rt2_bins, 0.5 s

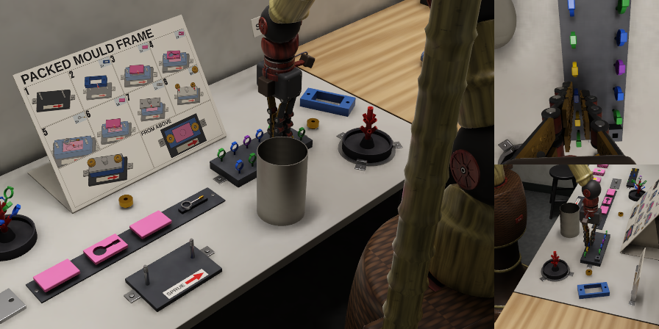R 646 -27 861, 0 0 -100, 97 22 0, 10. Camera -471 653 1739, 71 -38 -59, -48 -88 -1

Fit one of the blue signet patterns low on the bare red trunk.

0 127 128 128 128 129 128 254
